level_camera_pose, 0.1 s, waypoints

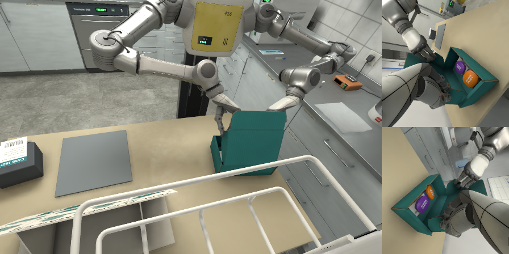R 191 527 488, -3 78 -62, 100 5 1, 0, tips 17 43 133, 22 56 134, 8 56 135, -11 56 131. L 393 527 507, 15 78 -60, 98 -6 17, 0, tips 17 -44 133, 26 -57 135, 6 -57 135, -11 -57 131. Base. Camera 686, 9 72 69, 99 -12 0
R548632372497578438600505501000t500500500i500500500m500500500r500500500 L598632377515578440598494517000t500500500i500500500m500500500r500500500 B500500500

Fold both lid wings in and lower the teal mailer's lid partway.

R547639376498559419600503499001t500533482i499483492m498489495r500492496 L598639381516559421598498519000t499466482i495521490m500509495r500508496 B500499500
